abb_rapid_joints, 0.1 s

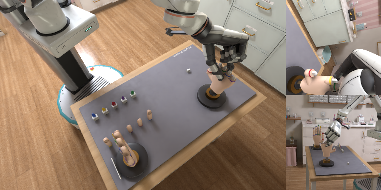R joints -11 46 79 -115 -18 60, 866 196 903, 55 -24 -80, 37 93 -2, 7, tips 22 46 176, 22 85 178, 10 64 89, -14 61 80, -31 59 73. Torso joints 518. Base. Camera 885 -257 1373, -38 37 -85, 79 61 -8
MoveAbsJ [-11.3,45.6,78.7,-114.7,-17.7,60.2], vmax, fine, tool0;
g_MoveTo 7.3;
Set_thumb [21.9,46.0,175.9];
Set_index [22.1,85.4,177.9];
Set_middle [9.6,63.9,88.8];
Set_ring [-14.2,61.2,79.8];
Set_little [-30.8,59.0,72.5];
Set_torso [518.2];
Set_base [0.0,0.0,0.0];

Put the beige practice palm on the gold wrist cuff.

MoveAbsJ [-11.1,45.4,79.0,-112.3,-18.1,58.2], vmax, fine, tool0;
g_MoveTo 0.0;
Set_thumb [26.7,90.4,155.3];
Set_index [31.7,38.3,153.9];
Set_middle [9.5,63.0,89.4];
Set_ring [-14.6,60.9,79.8];
Set_little [-30.3,59.0,72.6];
